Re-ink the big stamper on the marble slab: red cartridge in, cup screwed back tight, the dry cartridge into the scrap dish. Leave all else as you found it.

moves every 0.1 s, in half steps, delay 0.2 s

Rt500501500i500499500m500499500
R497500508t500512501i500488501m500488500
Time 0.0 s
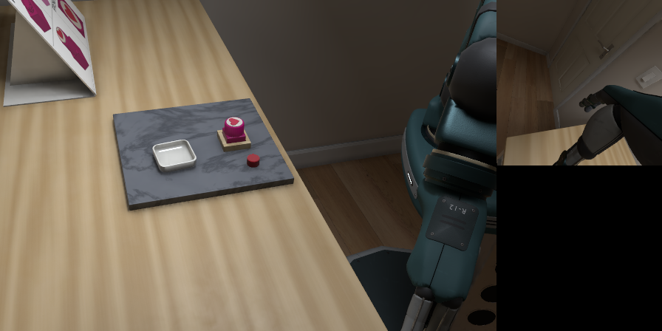C540 R546609321501600500454500411096t515488623i521606624m504606625e595550428

R494502519498502500500t500512501i500486501
R487504542496506500500t500514501i500487500m500488500
R477506567496510502500t500512500i500488500m500488500
R466510592494514503500t500511500i500495500m500488500
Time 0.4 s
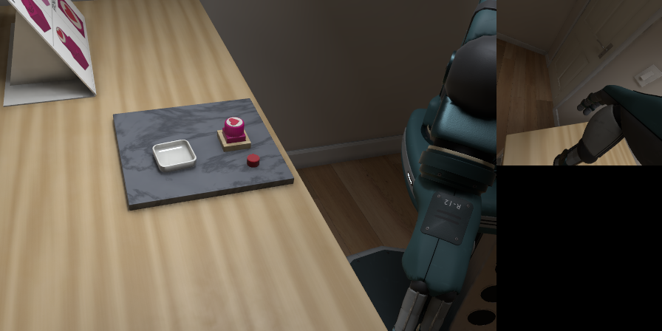C540 R545609325500600498452499412077t515501624i521591625m504594625e596549432

R459512613493518505500t500505500i500495500m500495500
R454514626493520505500t500499500i500499500
R452514630495522507500t500507500i500494500m500498500
R450516630495524507500t500499500i500499500m500499500
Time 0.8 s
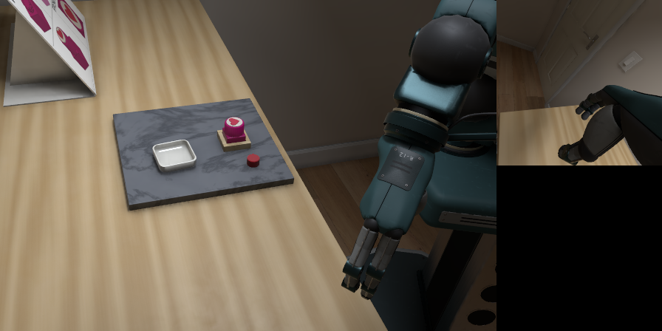C540 R537612347497600493442492419060t515509625i521584625m504585625e602543447

R450514630495526507500t500510499i500494499m500496499
R451514632495528507500t500499500i500501500m500498500
R451514632495530507500t500499500i500501500
R449516633495530509500
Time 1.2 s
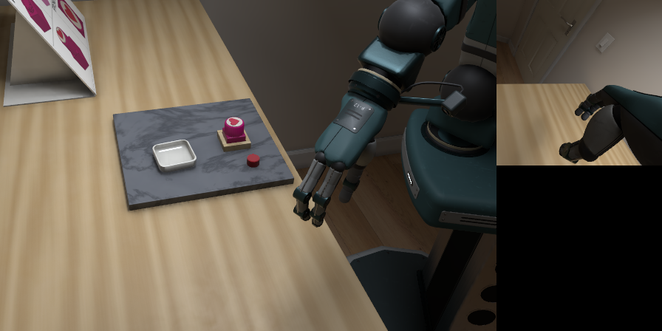C540 R528615374490599489428485432050t515515624i521580625m504582625e611541461

R449516635497532508500
R449516635497534508500
R449514635497534508500
R449514635499534508500
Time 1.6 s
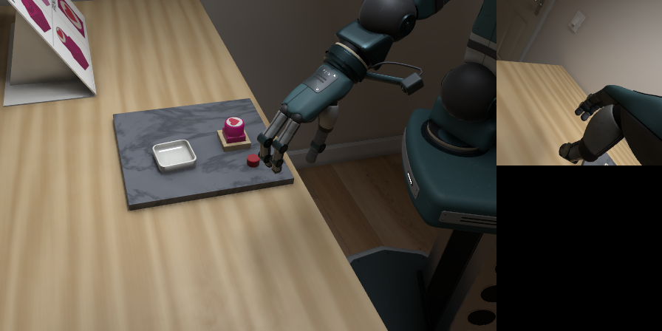C540 R518618400482598488416478451055t515512624i521582625m504582625e620542467

R449514635499534510500
R449516635499536510500
R451514634499536510500
R454514624501532510500
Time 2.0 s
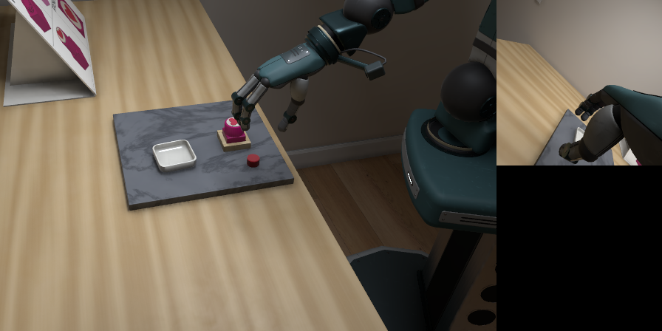C540 R508621426473596491408472473055t515512624i521582625m504582625e624542466

R462510607503526508500
R471508582503520506500
R480506557500514504500
R488504534
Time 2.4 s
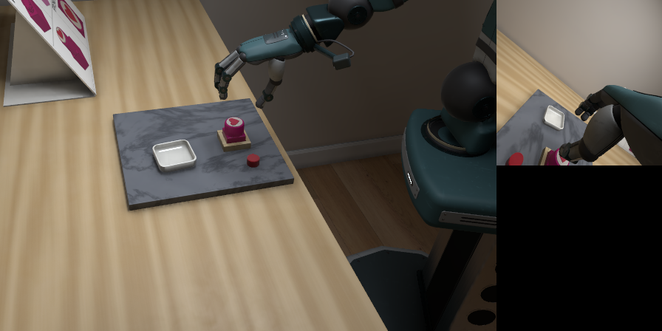C540 R500624447467594496406467491055t515512624i521582625m504582625e621542463

hold
hold
hold
R500500502500500500500
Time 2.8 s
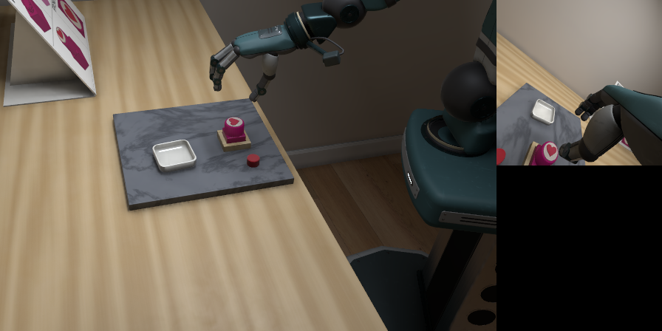C540 R499624451466594498406466494055t515512624i521582625m504582625e620542463

hold
R500500502498502500500t500501500i500499500
R498506502487510495500t500507500i500495500m500497500
R498514504473522491500t500501500i500499500m500499500
R499524508454538485500t500509499i500494500m500496499
R499532510439552481500t500499500i500500501m500499500
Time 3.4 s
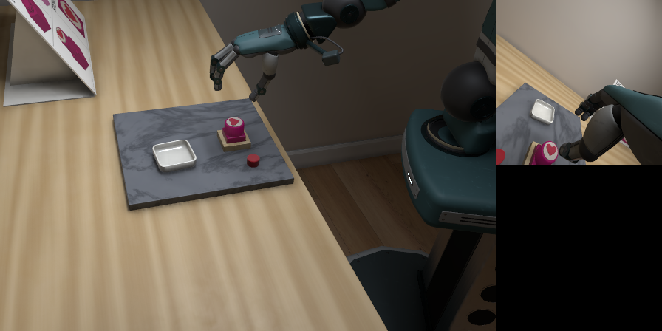C540 R499625452468594493405468501049t515515625i521579625m504580625e619542463

R499538510433560477500i500501500
R499542510435560479500i500502500
R501550510448552482500
R503554508462540488500
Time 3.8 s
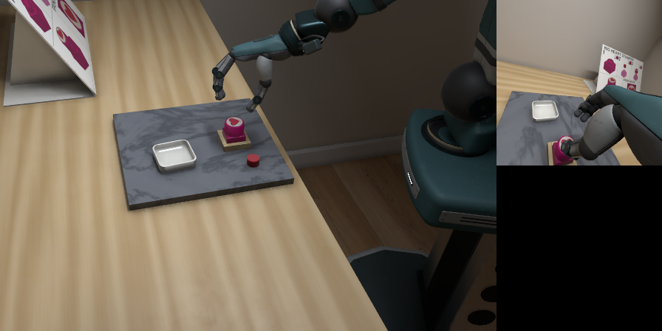C540 R499632452473589463412492546048t515516624i521579626m504579625e613541462

R502548504479522494500
R500534502
R500518502
R500506502500500500500
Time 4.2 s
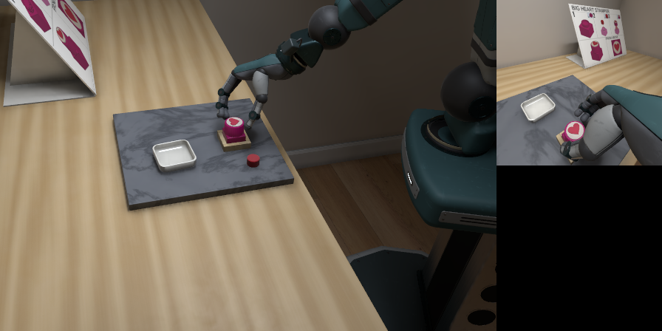C540 R499642452469581450426512566049t515515624i521579626m504579625e606542462

hold
hold
Rt500508500i500493500m500493500
Rt500504500i500498500m500499500
Rt501513498i500492499m500496499
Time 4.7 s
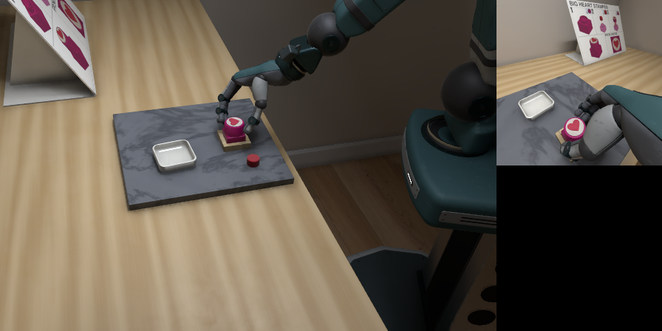C540 R499644452469581450426512566049t515515625i521579626m504579625e605542462

R500500500502498498500t500504500i500494500m500495500
Rt500503500i500495500m500495500
R498500500502498498500t500497500i500501500m500496500
R498498498509490493500t500507499i500496499m500499500
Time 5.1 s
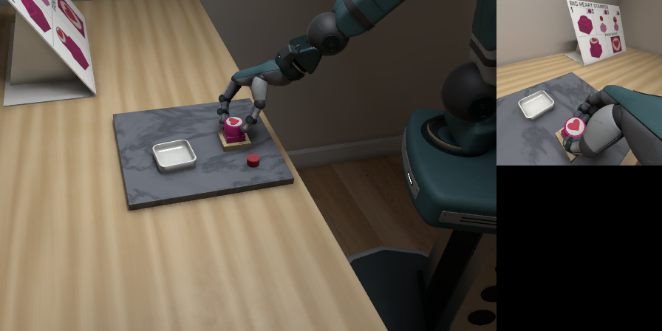C540 R499644453470581450425512565035t515522624i521572626m504573625e605542462

R496498496520476484500t501519495i500489497m500496498
R491498495537454476500t502528491i499482495m500493497
R489496493547434474500t502527491i499482495m500491497
R491496491552420478500i499481495
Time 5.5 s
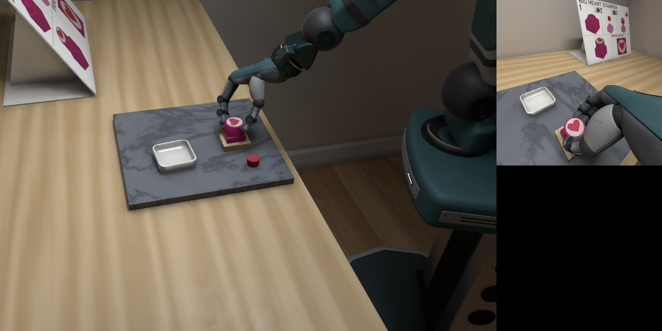C540 R499644452482588456419512557032t516524624i521571625m504571625e603542462

R495500489551414484500
R498502486549412492500t500525492i499482495m501494498
R503502488548412501500t499524493i499483496
R507504489547412509500t500521494i499485497m501495499
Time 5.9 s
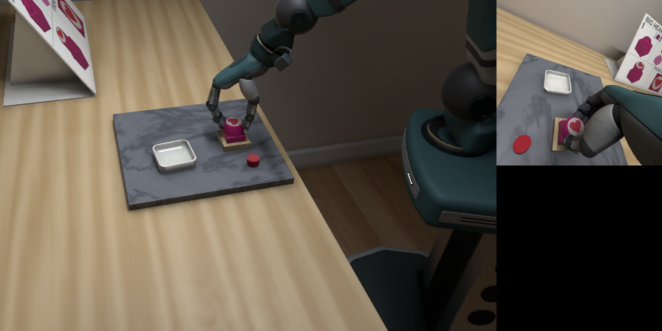C540 R498643452511599491401512508030t517525624i521570625m504569624e597543461

R509506491548414515500t500520495i500486497m500496499
R511508493549416525500t500518495i500487497
R511510495548424531500t501516496i499488497m500496498
R512510497540442530500t501515496i499489498
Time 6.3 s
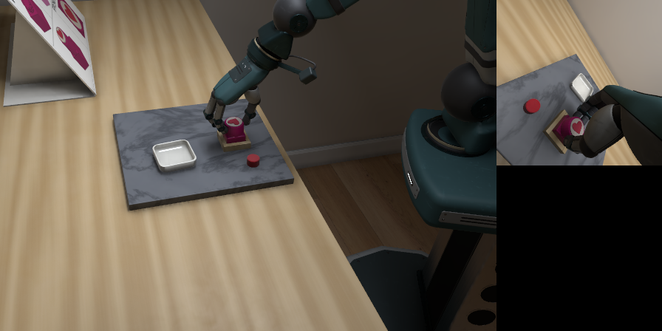C540 R499643451496595530414511451030t515525624i522571625m504570625e600542461

R508510499529460525500t501514496i499490498
R504508502516480514500t501516496
Rt501518496i499488498
Rt501521494i500486497m501495498
